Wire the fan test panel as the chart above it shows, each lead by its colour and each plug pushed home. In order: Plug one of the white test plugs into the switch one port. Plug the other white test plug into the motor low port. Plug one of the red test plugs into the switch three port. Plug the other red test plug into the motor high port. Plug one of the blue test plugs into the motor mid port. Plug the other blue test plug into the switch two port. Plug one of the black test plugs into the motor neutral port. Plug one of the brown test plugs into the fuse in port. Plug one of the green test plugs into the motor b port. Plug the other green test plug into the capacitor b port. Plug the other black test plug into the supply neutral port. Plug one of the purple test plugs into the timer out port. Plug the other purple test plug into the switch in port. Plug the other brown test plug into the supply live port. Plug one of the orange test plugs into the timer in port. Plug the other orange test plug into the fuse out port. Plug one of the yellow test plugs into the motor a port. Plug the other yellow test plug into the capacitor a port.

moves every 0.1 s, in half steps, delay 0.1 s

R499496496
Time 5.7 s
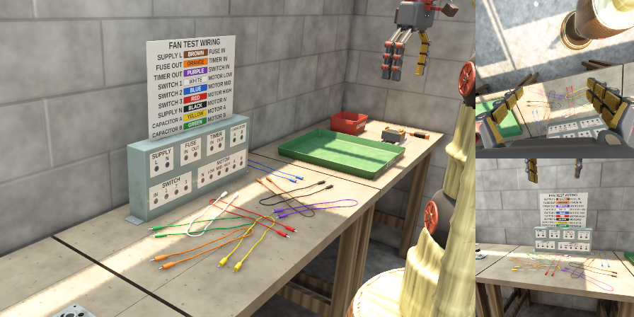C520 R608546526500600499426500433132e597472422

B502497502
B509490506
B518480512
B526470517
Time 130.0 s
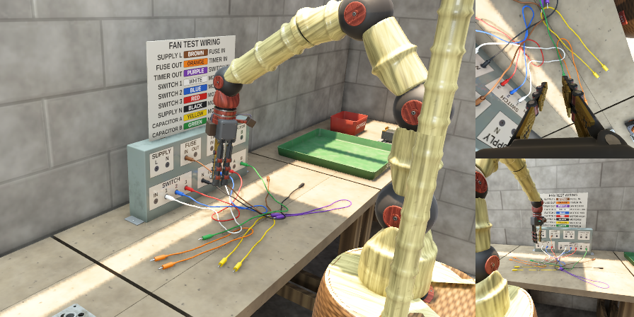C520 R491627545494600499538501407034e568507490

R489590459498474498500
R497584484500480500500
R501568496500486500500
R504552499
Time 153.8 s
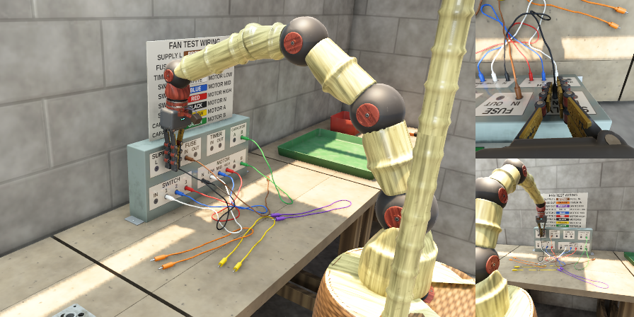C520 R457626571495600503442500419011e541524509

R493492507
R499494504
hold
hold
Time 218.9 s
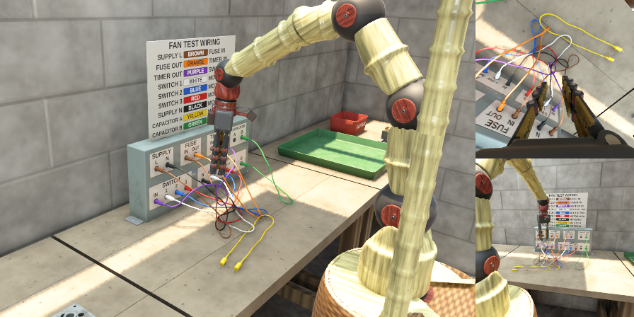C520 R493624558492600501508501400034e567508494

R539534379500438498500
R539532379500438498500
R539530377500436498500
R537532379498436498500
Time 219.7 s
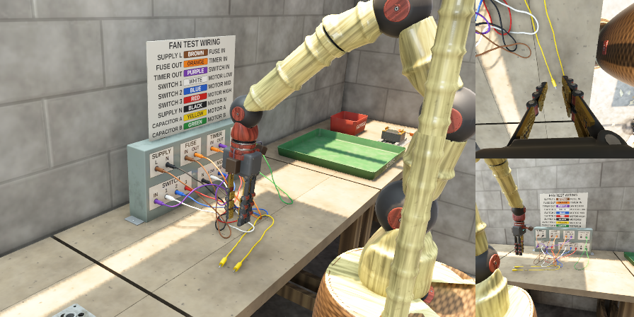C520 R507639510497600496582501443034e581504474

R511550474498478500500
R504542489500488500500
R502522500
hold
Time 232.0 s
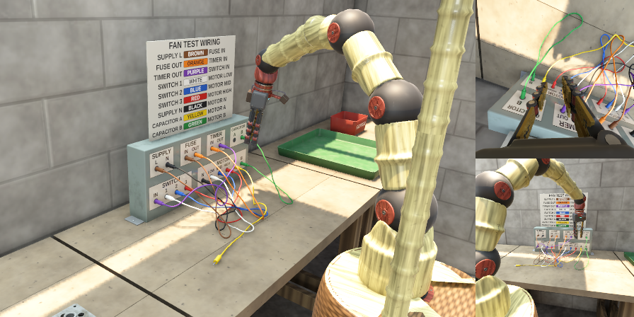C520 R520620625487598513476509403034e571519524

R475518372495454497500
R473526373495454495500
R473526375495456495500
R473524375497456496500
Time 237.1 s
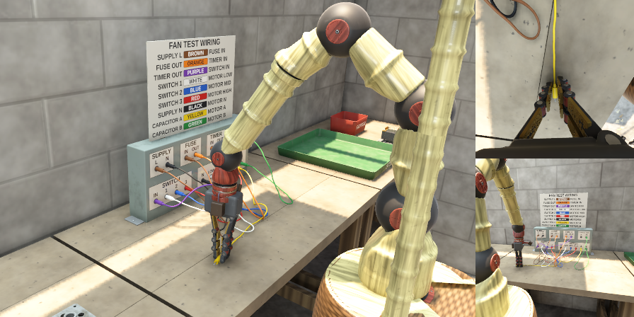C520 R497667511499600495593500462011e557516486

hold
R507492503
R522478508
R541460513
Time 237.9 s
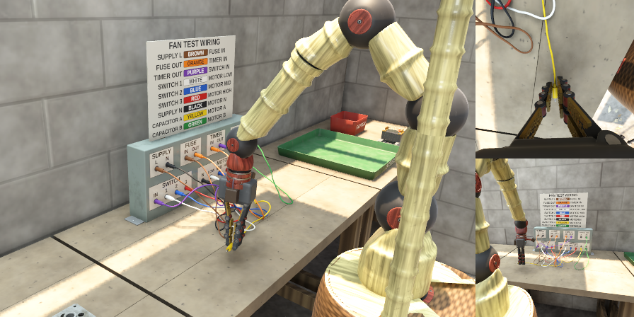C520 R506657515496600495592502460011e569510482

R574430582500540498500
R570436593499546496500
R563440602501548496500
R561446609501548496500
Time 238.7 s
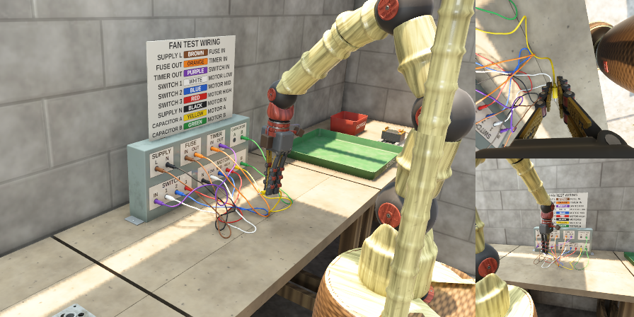C520 R532633552494600497553500415011e585504484

R559446609502548498500
R550450609502548498500
R536452609502548498500
R510466612502548498500
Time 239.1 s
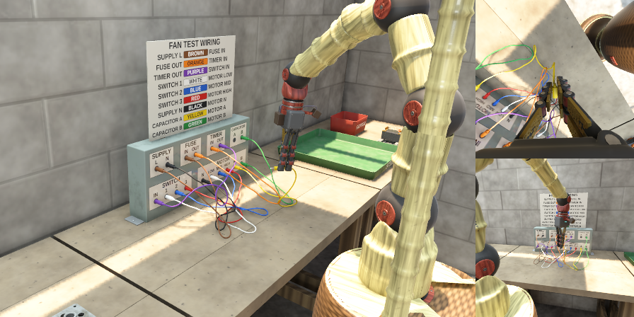C520 R542624572494600498527500404011e586504491

R478484616502548500500
R454498618502548500500
R447502620502548500500
R446504618502548502500
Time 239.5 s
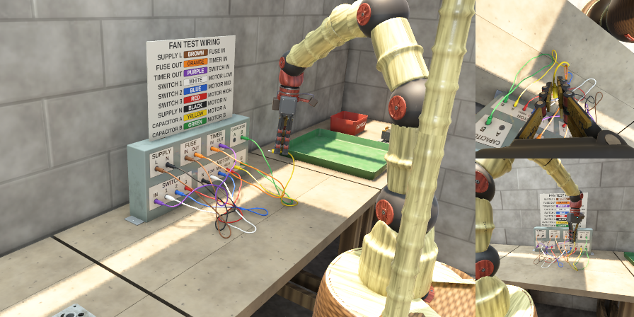C520 R541619598495600500489499401011e580509508

R446506614502548502500
R442510606502544502500
R436516593502540502500
R434522575502532502500
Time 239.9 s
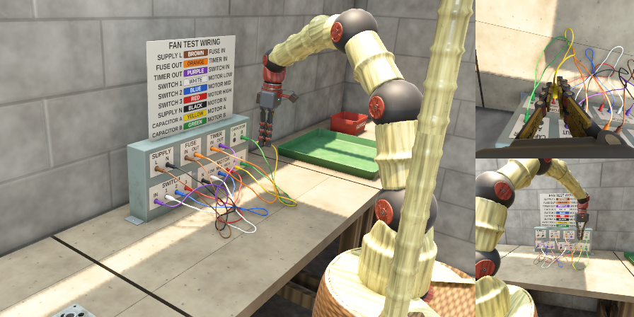C520 R530621622495600501457499410011e572521528

R439522556504522499500
R450516538504512499500
R462508523
R476502513
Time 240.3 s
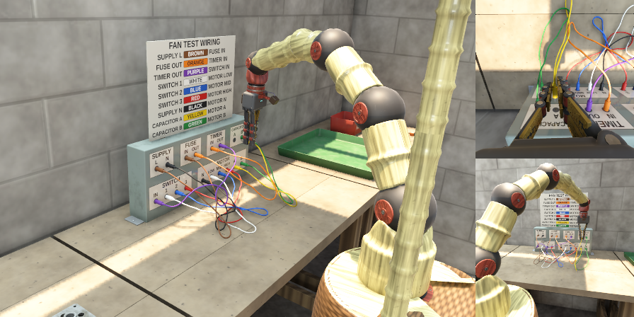C520 R518626635497600503443500418011e564533539

R491498504500500502500
R498498498
hold
hold
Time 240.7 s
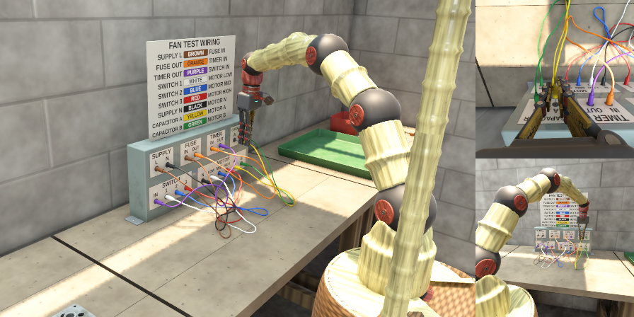C520 R515626637496600503442500418011e562535541

hold
hold
R499496494
hold
hold
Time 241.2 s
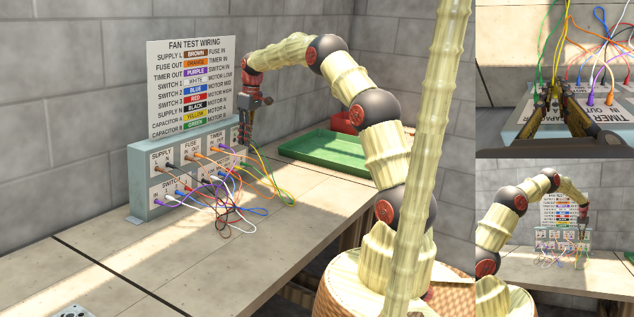C520 R514627637496600503442500418011e562535541

hold
R496496501
R492496503
R491498504
R492498503
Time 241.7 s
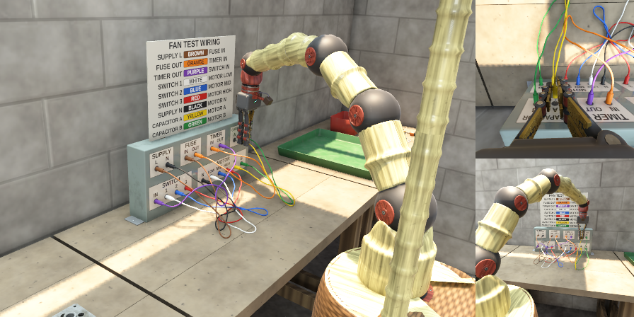C520 R514626638496600503442500418011e561536542

R494494503
R492494503
R492496501502500502500
R494496501503500504500
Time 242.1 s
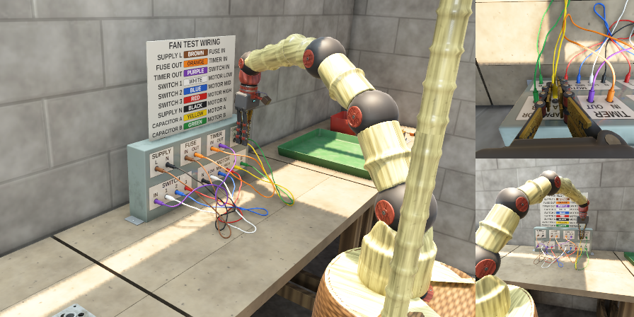C520 R513626639496600503442500418011e560538543

R494494501503500506500
R492492501505500505500
R491492504
R489490504
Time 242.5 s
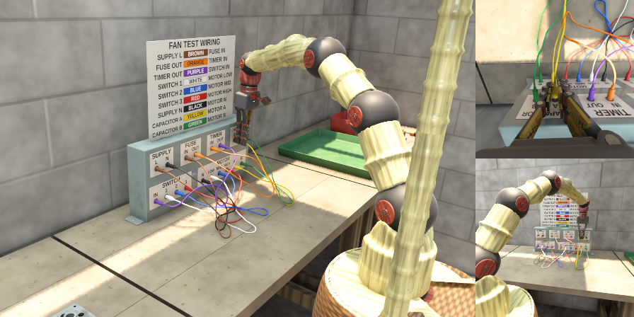C520 R512627639494600504442500418011e561537543

R485488507
R481488509
R481488509
R481488509
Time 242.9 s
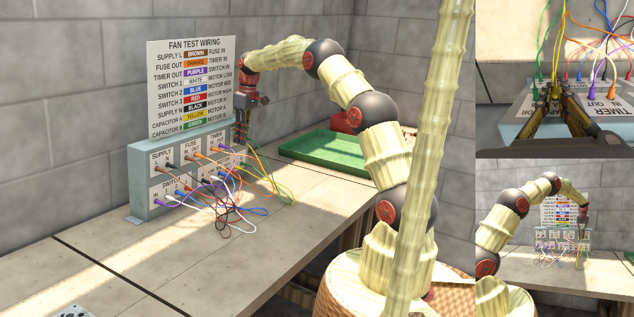C520 R511627640495600504442500419011e560539544

hold
hold
R491490504
R496492501
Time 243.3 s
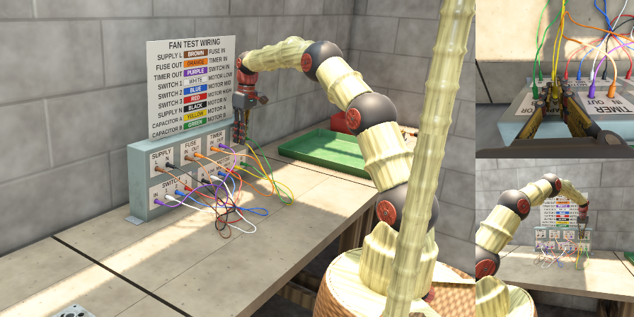C520 R510626640495600503442500419011e559540545

R496492499
hold
hold
R496492499503498504529
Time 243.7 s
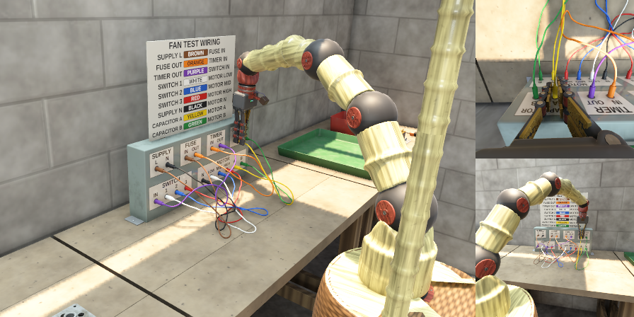C520 R510627640494600505442501419011e559539544

hold
hold
hold
R499494496500500502500
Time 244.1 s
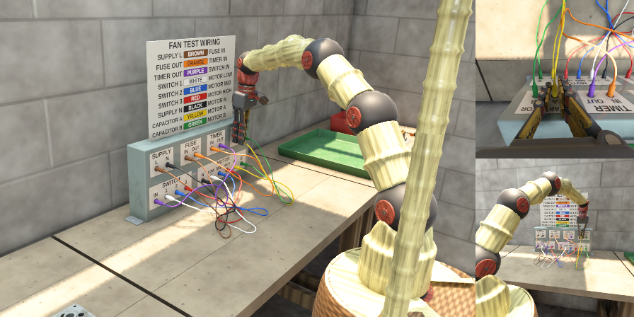C520 R510626641494600505442501418015e560538544

hold
hold
hold
R503488495
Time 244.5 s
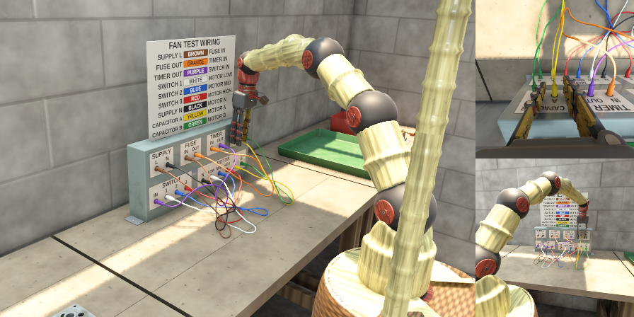C520 R509626641493600505442500418040e560538543

R507470493
R512450488
R521436482
R537436471500502498500
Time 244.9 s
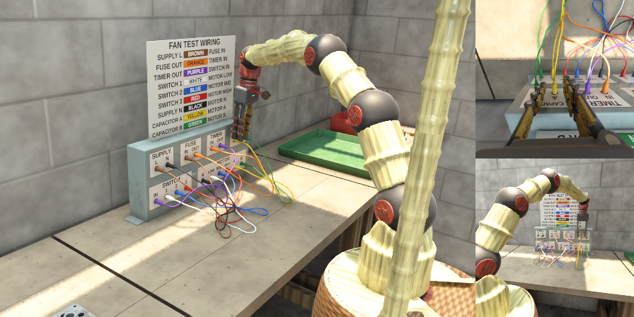C520 R511620639493600505442500418040e561535542

R559444455497502496500
R580460439497502494500
R593470430497502494500
R596476426495502495500
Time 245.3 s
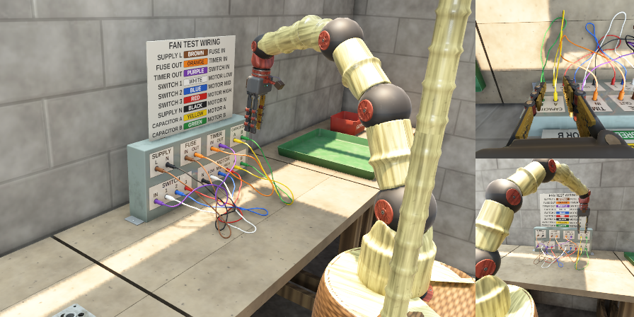C520 R524610630495600505441501419040e568525533

R597480427
R593484430495502495500
R588488435495502495500
R577492441495502495500
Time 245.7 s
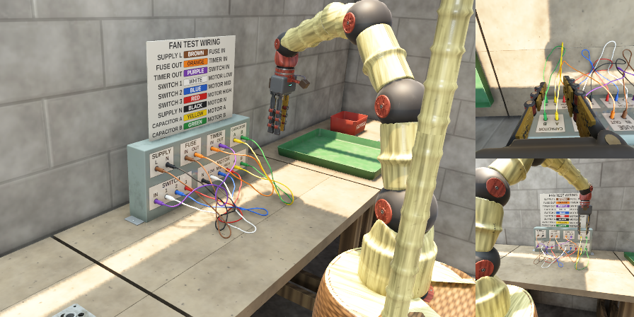C520 R543607616497600502440500420040e578513519

R566498451
R548506463497500496500
R530518476
R512518488
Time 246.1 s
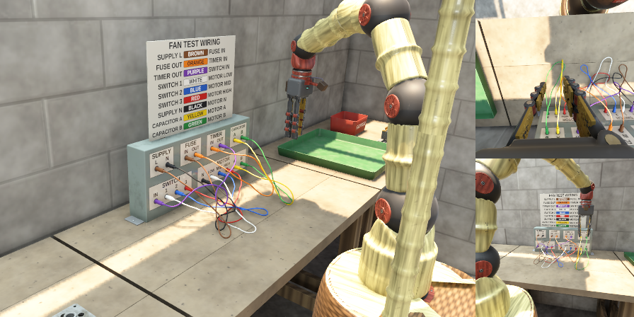C520 R555608607499600501440500420040e584508510

R505510493
R501498496
hold
hold
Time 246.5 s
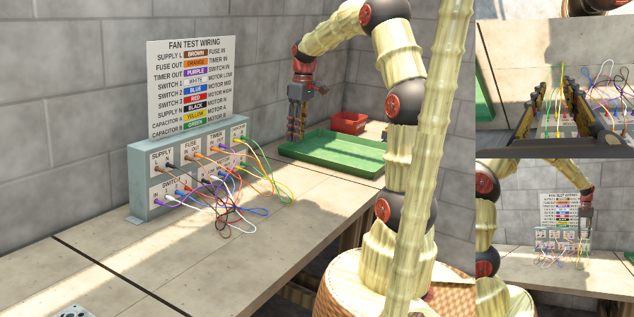C520 R556610606500600500440500420040e585508510

hold
hold
hold
hold
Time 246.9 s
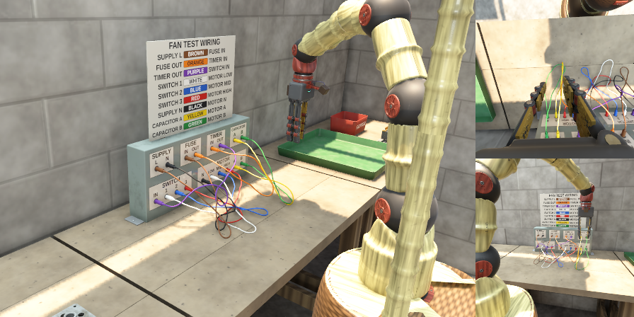C520 R556610606500600500440500420040e585508510

hold
hold
hold
hold
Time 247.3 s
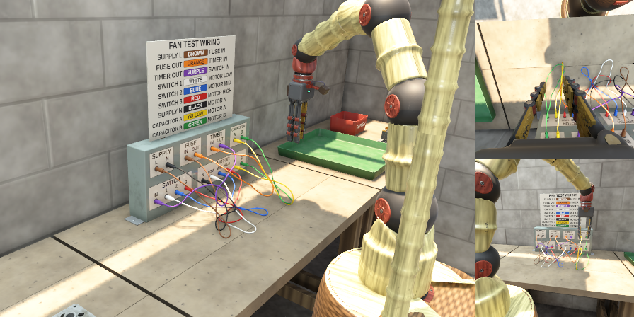C520 R556610606500600500440500420040e585508510

done
